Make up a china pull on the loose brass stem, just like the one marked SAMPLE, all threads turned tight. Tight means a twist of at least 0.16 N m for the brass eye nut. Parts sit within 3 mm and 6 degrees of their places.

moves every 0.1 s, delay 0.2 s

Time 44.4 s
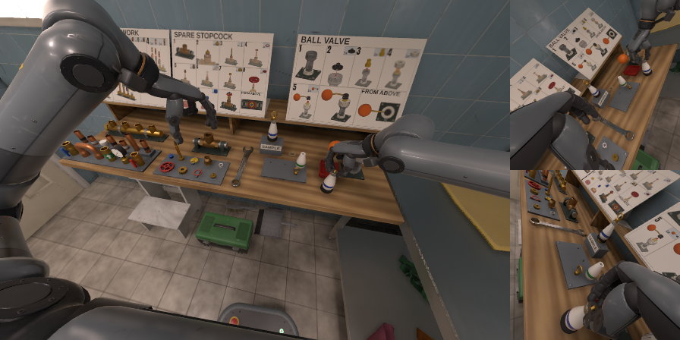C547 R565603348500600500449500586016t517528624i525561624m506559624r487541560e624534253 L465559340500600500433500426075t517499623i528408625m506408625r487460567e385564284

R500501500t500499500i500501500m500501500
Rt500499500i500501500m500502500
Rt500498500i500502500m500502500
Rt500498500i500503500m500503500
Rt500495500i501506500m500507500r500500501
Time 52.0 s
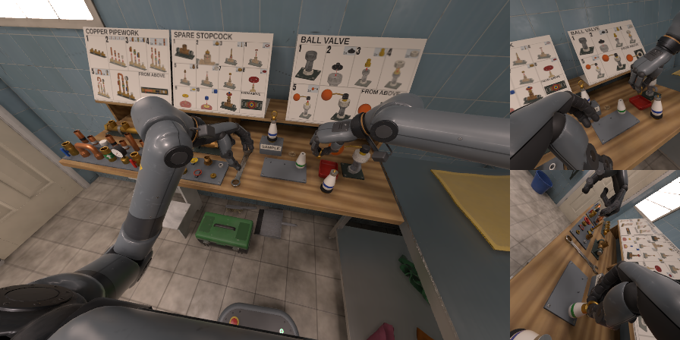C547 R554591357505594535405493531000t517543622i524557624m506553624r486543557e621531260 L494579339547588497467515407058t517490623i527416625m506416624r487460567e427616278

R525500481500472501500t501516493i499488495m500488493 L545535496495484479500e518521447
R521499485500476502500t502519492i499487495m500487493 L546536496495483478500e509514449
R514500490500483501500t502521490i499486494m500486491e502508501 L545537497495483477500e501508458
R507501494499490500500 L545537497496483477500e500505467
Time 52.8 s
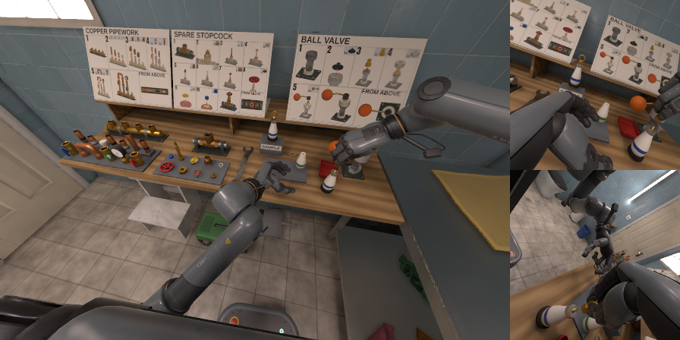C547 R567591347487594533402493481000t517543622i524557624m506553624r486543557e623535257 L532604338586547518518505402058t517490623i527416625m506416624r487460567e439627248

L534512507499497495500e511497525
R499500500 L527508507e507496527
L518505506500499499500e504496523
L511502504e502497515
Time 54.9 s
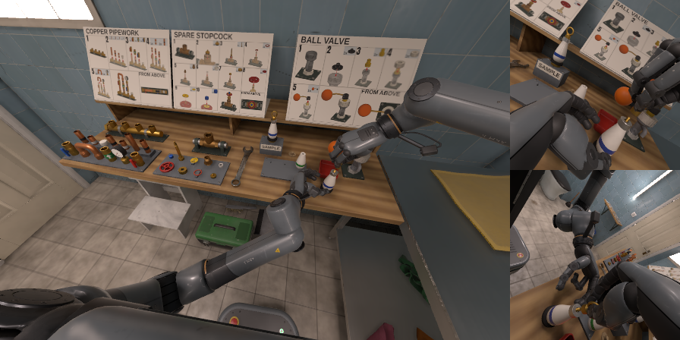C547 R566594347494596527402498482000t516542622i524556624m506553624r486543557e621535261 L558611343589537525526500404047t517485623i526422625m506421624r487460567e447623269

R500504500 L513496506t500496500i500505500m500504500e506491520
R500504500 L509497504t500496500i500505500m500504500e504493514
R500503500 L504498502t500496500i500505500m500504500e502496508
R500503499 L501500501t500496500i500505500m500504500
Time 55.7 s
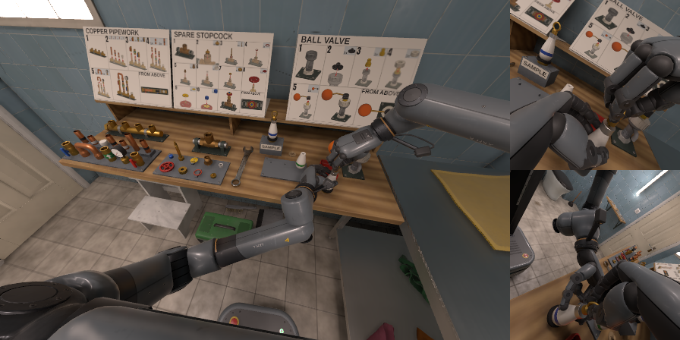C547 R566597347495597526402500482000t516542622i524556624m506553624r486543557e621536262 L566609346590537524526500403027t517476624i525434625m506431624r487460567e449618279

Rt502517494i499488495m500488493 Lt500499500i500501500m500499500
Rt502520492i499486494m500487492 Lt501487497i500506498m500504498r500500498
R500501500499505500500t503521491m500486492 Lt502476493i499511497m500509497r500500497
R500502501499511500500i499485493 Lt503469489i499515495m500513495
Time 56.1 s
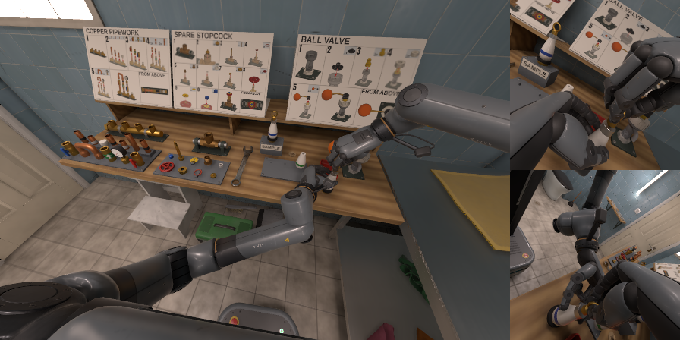C547 R566597347495597526402500482000t516542623i524556624m506552624r486543557e621536261 L566609346590537524526500403024t517475624i525436625m506433624r487460567e449618279

R499502500500520500500 L500501500t503471490i499515495r500500497
R500502500500529499500 L500502501i499517494m500514494r500500497
R500503500500534499500 L500503501r500500497
R500503501500536500500 L500504501r500500497
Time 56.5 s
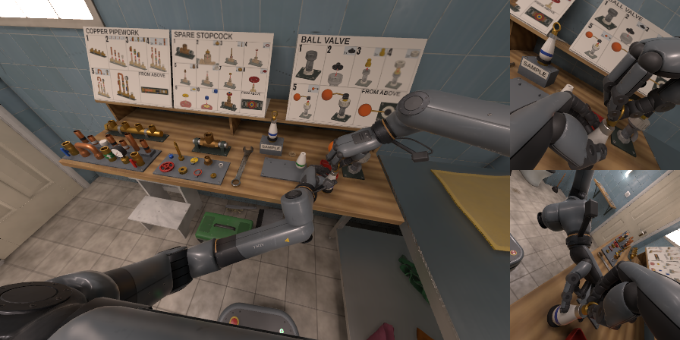C547 R566596347503597526401501511000t516542622i524556624m506553624r486543557e623534256 L566609346590537524526500403021t517472623i525436625m506434624r487460563e449618279

R500503501500536500500
R500503501500536500500 L500504501r500500497
R500503501500535500500
R500503502500536500500
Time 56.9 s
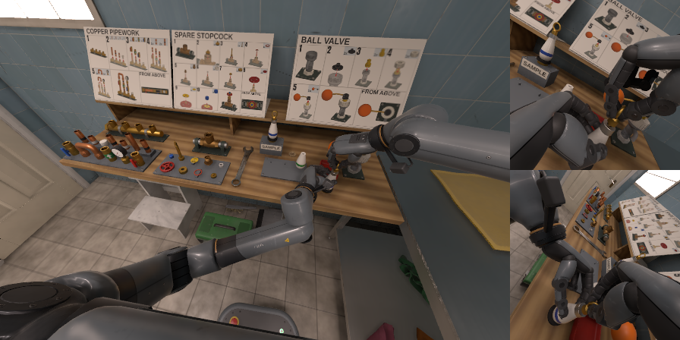C547 R566596347516597520420501560000t516543622i524556624m506553624r486543557e624532250 L566609347590537524526501403021t517473623i525436625m506434624r487460559e450619279

R500503502501542500500 Lr500499499
R500503503501548499500
R500503503501552499500
R501502504501553499500 Lr500499499
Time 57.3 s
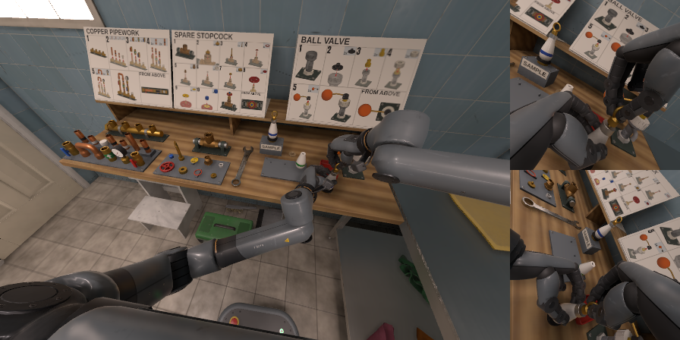C547 R565596348524597507470500595000t516543622i524556624m506553624r486543557e623535256 L566609347590537524526501403021t517473623i525437625m506434624r487459558e449619279

R502502503501553499500
R502501503501554499500e473502546
R502501503500553499500
R502500502500552498500e468493537
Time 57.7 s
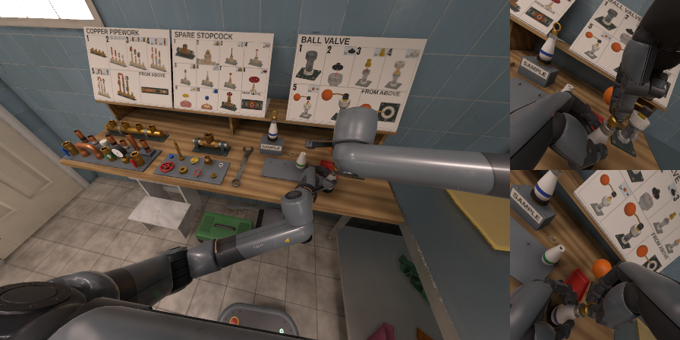C547 R565597348521597488548500588000t516542623i524555624m506553624r486543557e615538275 L566609346590537524526501403021t517473623i525437625m506434624r487458557e450619279

R502500501500546498500e469481528
R502499501501538499500e473476519
R503499501501529499500t503518492i499487494e480482512
R502498501501520499500t502513495i499489495m500488493e485487508
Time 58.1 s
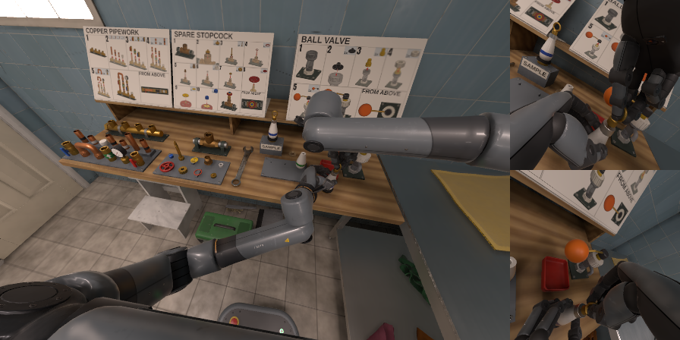C547 R565597348509597476593501536000t516542623i524555624m506553624r486543557e602532287 L566609346590537524526501403021t517473623i525437625m506434624r487458557e450619279

R501498501500510499500i499490495m500489493
Rt502516494i499489495m500489493
R500499500t502519492i499488495m500488492
Rt503522490i499487494m500487491
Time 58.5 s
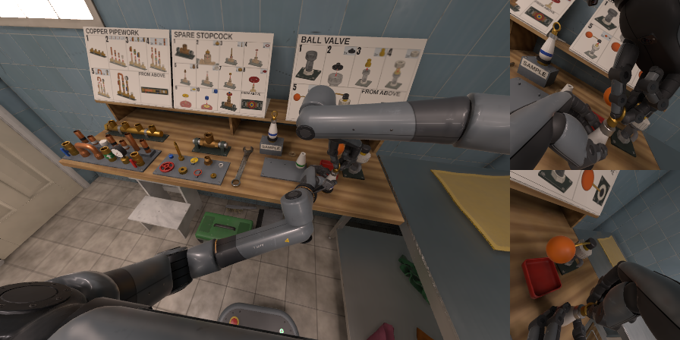C547 R565597348505596474598499518000t516541623i524554623m506552623r486543557e597529290 L566609346590537524526501403021t517473623i525437625m506434624r487458557e449619279

R500499500501500501500t502518493i499490496m500489494
Rt501507498i500496499m500496498
R500499500500500500500t500499500i500501500m500501500
Rt500499500m500501500
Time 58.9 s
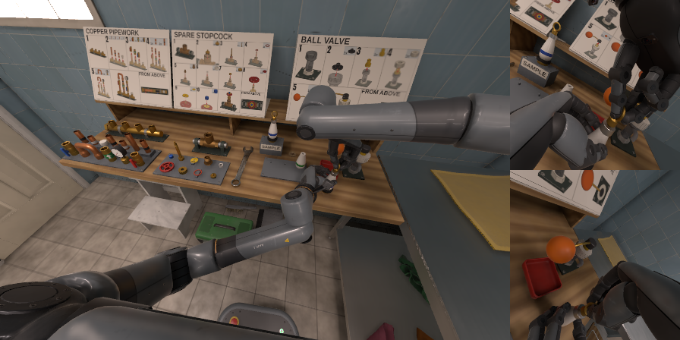C547 R565597348504597475598500518000t516541623i524555624m506552624r486543557e598529289 L566609346590537524526501403021t517473623i525437625m506434624r487458557e449619279

Rt500498500i500502500m500502500
Rt500498500i500502500m500502500
R501500500t500494500i501505500m500506500r500500501
Rt500486500i501512501m500512501r500499505
Rt500487500m500512501r500498506
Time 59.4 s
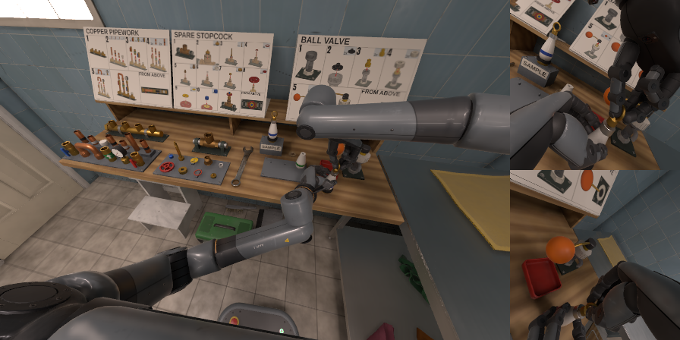C547 R565597348505597475598500518002t516538623i524557624m506555624r486543557e598529290 L566609346590537524526501403021t517473623i525437625m506434624r487458557e449619279

Rt500492500r500498507
Ri500501500r500499505
hold
Rm500501500r500500502
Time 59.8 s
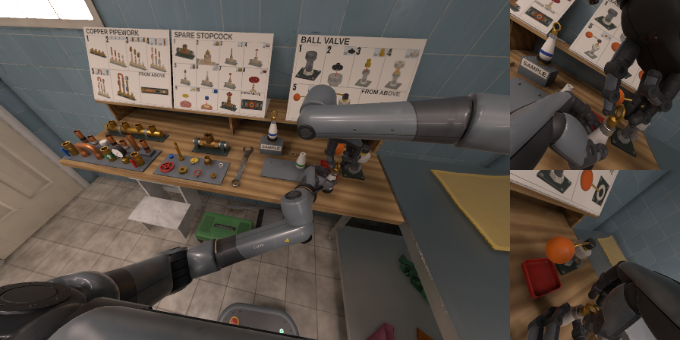C547 R566597348505597475598500518027t516525623i525569625m506568625r487540564e598529290 L566609346590537524526501403021t517473623i525437625m506434624r487458557e449619279

Ri500501500
Ri500501500
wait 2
R500500501500497500500e499493498
R499499501500494500500e498489497
R498498500501488500500e502488493
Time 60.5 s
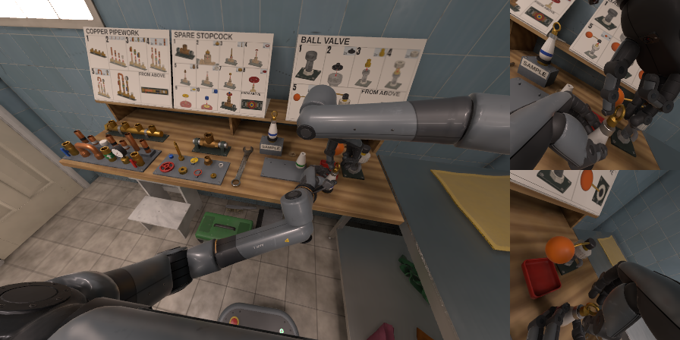C547 R566597348505597475598500519028t516525623i526569625m506569625r487540567e598528289 L566609346590537524526501403021t517473623i525437625m506434624r487458557e449619279

R498497500502481500500
R498496499502471501500
R497496498502462502500
R497497497503455503500
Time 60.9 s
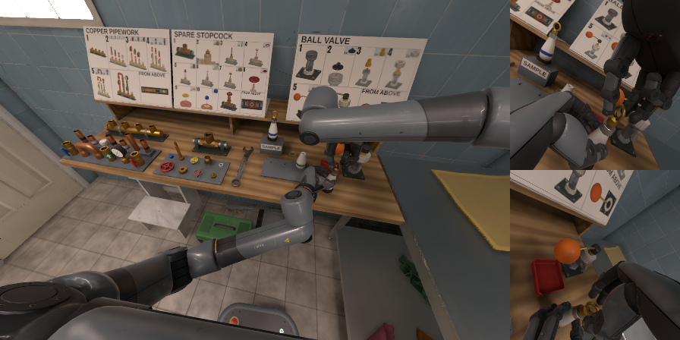C547 R565596348511597479591499542028t516525623i526569625m506569625r487540567e601524284 L566609346590537524526501403021t517473623i525437625m506434624r487458557e450619279

R498498496503449503500
R499500496503446504500
R500501497502446506500
R502501497501449506500e522504449
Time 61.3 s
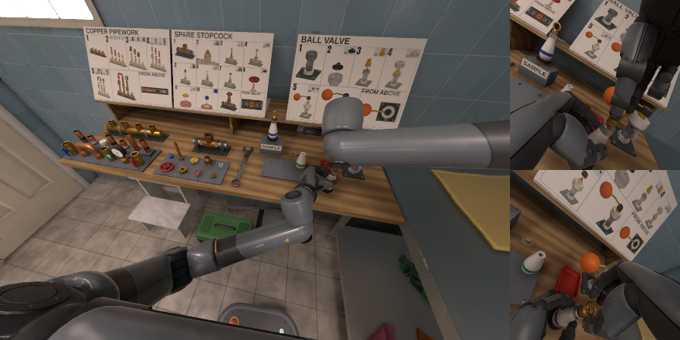C547 R564594347517598494541498591028t516525623i526569625m506569625r487540567e616525267 L566609346590537524526501403021t517473623i525437625m506434624r487458557e449619279

R502500498500452506500
R502499499499457505500
R503500500499464505500
R503499501499468504500
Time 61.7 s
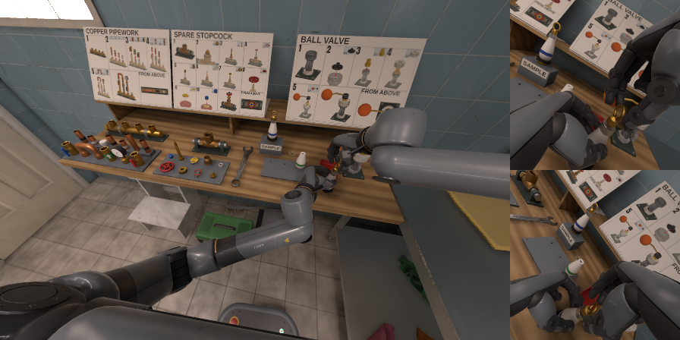C547 R564594346510599507466497594028t516525623i526569625m506569625r487540567e622526250 L566609347590537524526501403021t517473623i525437625m506434624r487458557e449619279

R502499501499469503500
R501501501498469503500
R501502500497468503500e498508519
R500502500497467503500e499516522
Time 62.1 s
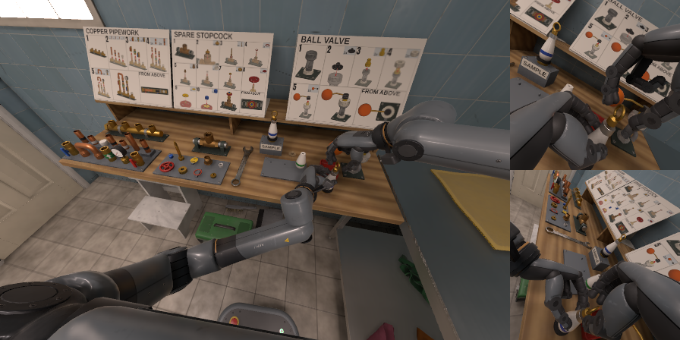C547 R565593346502600508426496567028t516525623i526569625m506569625r487540567e622526251 L566609347590537524526501403021t517473623i525437625m506434624r487458557e449619279

R500503500497465503500
R500504501497464503500
R499503502497470502500
R500503501498478501500
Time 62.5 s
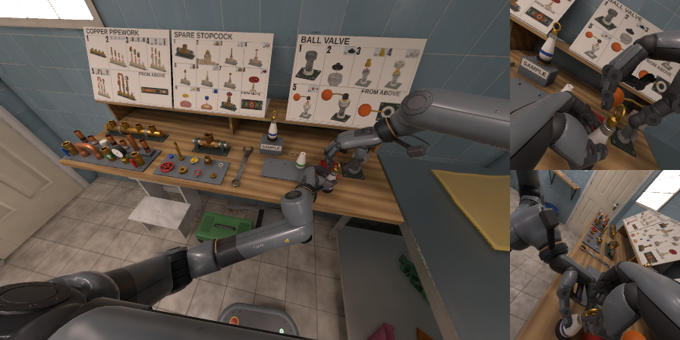C547 R565595346495600504403494523028t516525623i526569625m506569625r487540567e620532262 L566609347590537524526501403021t517473623i525437625m506434624r487458557e449619279

R500502500499488500500
hold
hold
hold
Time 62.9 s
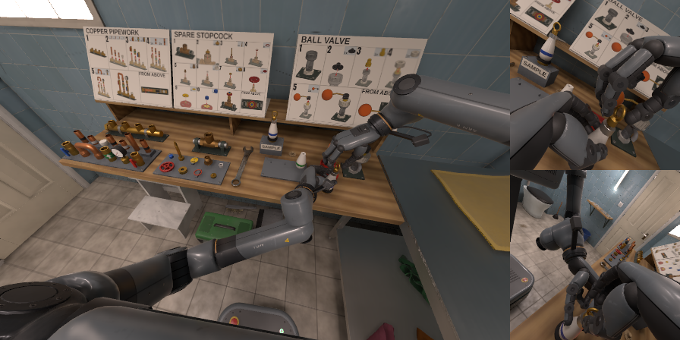C547 R564596346492600500400492496028t516525623i526569625m506569625r487540567e618535268 L566609346590537524526501403021t517473623i525437625m506434624r487458557e449619279

hold
hold
R501501501
hold
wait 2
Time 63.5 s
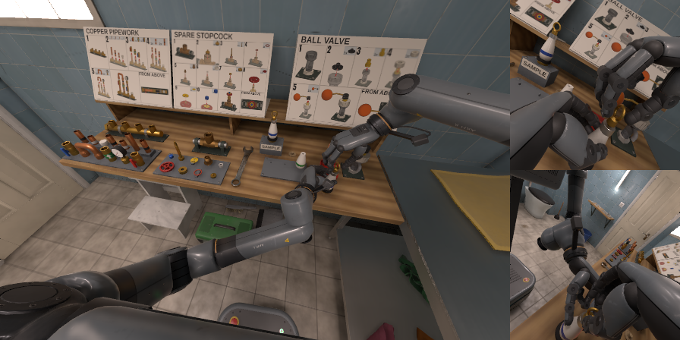C547 R565596346493600500400493496028t516525623i526569625m506569625r487540567e618535268 L566609346590537524526501403021t517473623i525437625m506434624r487458557e449619279

R502500501500501500500t500504500i500495500m500495500
R503500502500502500500t500505500
R502500501500502500500i500495500m500494500
R501501501500502500500t500504500i499495500m500494500
R500501500500503500500t500504500i500495500m500494500
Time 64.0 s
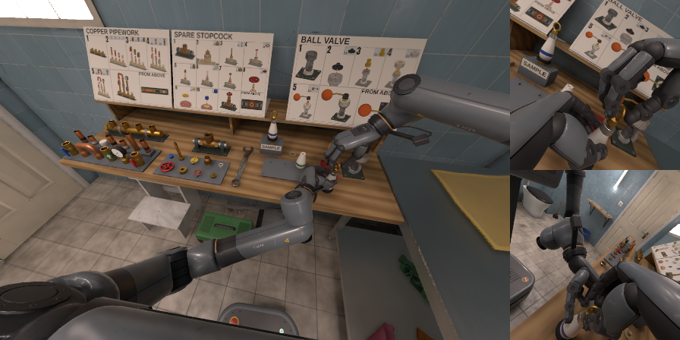C547 R565596346493600500400493498019t516529623i525564625m506564625r487540567e618535268 L566609346590537524526501403021t517473623i525437625m506434624r487458557e449619279

R500500500500503500500i499494500m500494500
R500500500500504500500t500504500i499494500m500494500
R500500501500506500500t500504500i499494500m500494500
R500501501500509500500t500504500i499494499m500495499
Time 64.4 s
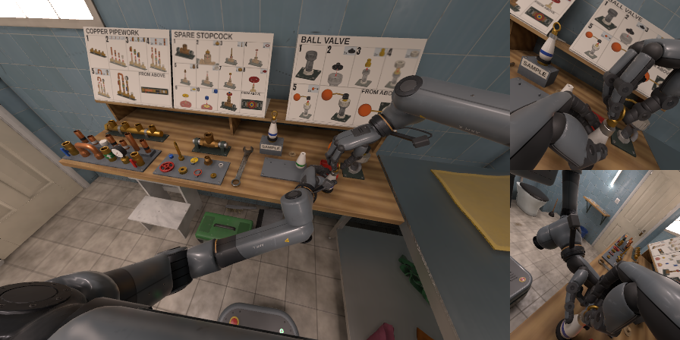C547 R565596346493600500400493503008t517533623i524558625m506556625r487540567e619535267 L566609346590537524526501403021t517473623i525437625m506434624r487458557e449619279

R500501501500513500500t500504500m500499499
R500501501500521500500t501506498i500497499m500496498
R500501501500528499500t502516494i499493497m500490495r500500497
R500501501500533499500t504525488i499488494m500485492e505487476
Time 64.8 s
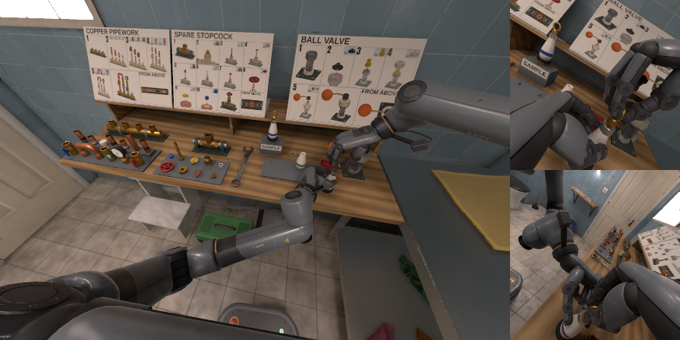C547 R565596347493600502403493525002t516536624i524553624m506555625r487540567e621533261 L566609346590537524526501403021t517473623i525437625m506434624r487458557e449619279

R500501501500535500500t504526488i499486493m500486492r500500497
R500501501500535500500i499484493r500500497
R501501501500533499500r500500497
R501501502500532499500r500500497
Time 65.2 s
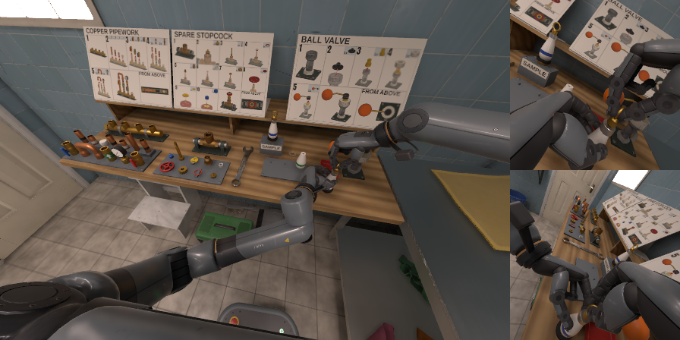C547 R565596347495600504428493569000t515539622i524553624m506551624r487540563e623529252 L566609346590537524526501403021t517473623i525437625m506434624r487458557e450619279

R500501502500533499500r500500497
R500501502501535499500e500498500
R501501502501538499500t506524489r500501498
R501500502500541499500
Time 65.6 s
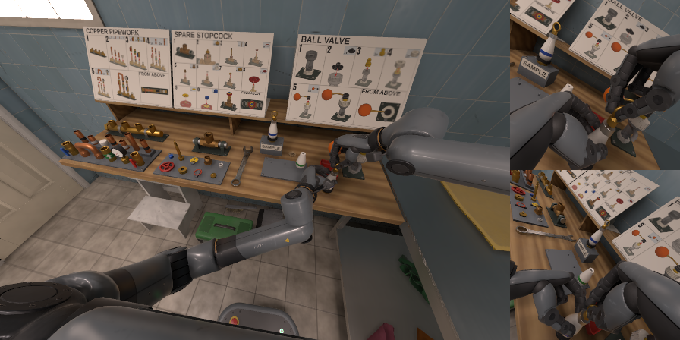C547 R564596348498600506469493595000t515539622i524552624m506551624r487540559e623529249 L566609346590537524526501403021t517473623i525437625m506434624r487458557e449619279

R501500503500545499500
R501500503501549499500m500489494r500501499
R501499503501551499500e479496546
R501499503500551499500
